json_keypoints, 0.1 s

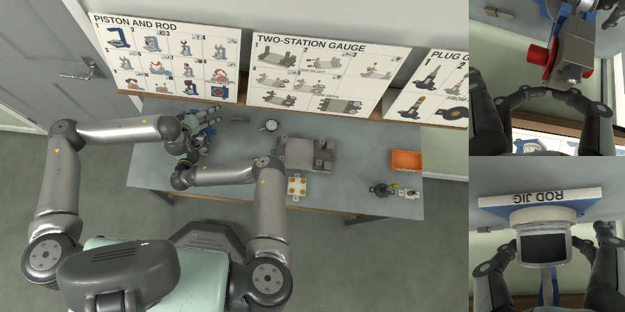R 561 59 57, 87 0 -50, 0 100 0, 77, tips 0 -52 145, 23 78 145, 0 43 145, -23 77 145. L 601 51 216, 72 0 -70, -14 98 -15, 8, tips 0 17 129, 23 -100 131, 0 -9 130, -23 -103 129. Base. Camera 156 -157 1307, 27 3 -96, 12 -99 0
{"right": {"points": [456.7, 59.7, 116.0, 560.8, 10.7, 56.7, 561.0, 107.7, 56.4], "thumb": [0.0, -51.8, 144.7], "index": [23.0, 77.8, 145.3], "middle": [0.0, 42.9, 145.0], "ring": [-23.0, 77.3, 145.2]}, "left": {"points": [514.7, 51.9, 299.4, 598.9, 65.0, 213.8, 602.7, 37.9, 217.9], "thumb": [0.0, 16.7, 128.8], "index": [23.0, -100.5, 131.1], "middle": [0.0, -8.7, 130.4], "ring": [-23.0, -103.1, 128.5]}, "base": [0.0, 0.0, 0.000]}

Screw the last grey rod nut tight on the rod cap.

{"right": {"points": [456.5, 59.9, 116.1, 560.6, 18.4, 56.8, 560.8, 100.3, 56.5], "thumb": [0.0, -37.8, 143.8], "index": [23.0, 78.4, 145.0], "middle": [0.0, 22.7, 141.5], "ring": [-23.0, 78.0, 145.3]}, "left": {"points": [515.3, 55.6, 298.8, 600.3, 61.9, 213.7, 602.3, 42.2, 216.6], "thumb": [0.0, 12.0, 127.0], "index": [23.0, -99.9, 131.3], "middle": [0.0, -2.7, 127.6], "ring": [-23.0, -98.8, 132.2]}}
